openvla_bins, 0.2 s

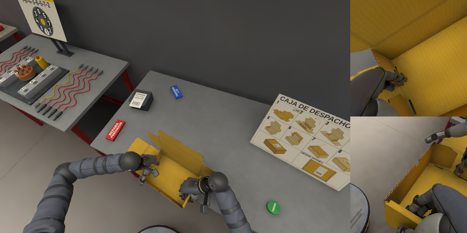R 59 375 783, 1 78 63, -91 -25 33, 4, tips 19 39 122, 21 59 125, 4 58 123, -12 56 121, -27 58 109. L -121 275 840, -7 79 60, -46 51 -73, 96, tips 15 18 120, 21 -110 122, 3 -111 123, -13 -108 119, -28 -106 101. Base. Camera 1702, -8 -55 -83

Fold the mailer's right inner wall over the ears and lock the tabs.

127 130 129 118 115 143 0 128 124 129 128 129 128 128 129 129 128 128 128 128 128 128 126 116 110 128 130 129 255 128 127 129 129 129 129 128 129 129 128 128 129 128 131 130 128 128 128
